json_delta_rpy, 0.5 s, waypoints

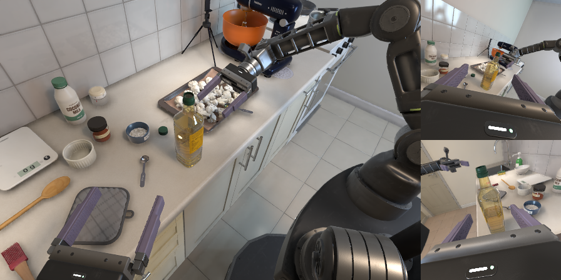R 552 45 188, -2 94 -34, 100 2 0, 96. L 399 417 263, 59 -80 -7, -80 -59 10, 110. Camera 170 466 653, 45 -50 -74, -69 -72 7

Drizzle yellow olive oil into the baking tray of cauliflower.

{"right": {"position": {"x": -0.3, "y": 74.8, "z": -26.3}, "rotation": {"roll": 0.3, "pitch": -0.5, "yaw": 0.0}}, "left": {"position": {"x": 0.1, "y": 0.1, "z": -0.1}, "rotation": {"roll": 0.1, "pitch": -0.1, "yaw": 0.0}}}
